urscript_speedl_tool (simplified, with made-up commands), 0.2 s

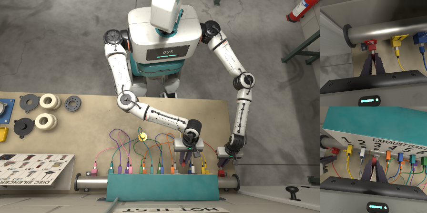R 209 995 51, 1 89 -45, -100 1 -1, 15. L 462 1145 38, 1 91 -41, -100 1 0, 12. Base. Camera 1214, 9 94 32, 100 -9 0

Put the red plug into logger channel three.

right: speedl(in_tool([0.000, -0.002, -0.002, 0.00, 0.00, 0.00]), a=5)
right: rq_move(232)
left: speedl(in_tool([0.000, -0.003, 0.001, 0.00, 0.00, 0.00]), a=5)
left: rq_move(249)
set_base([0.000, 0.000, 0.00])
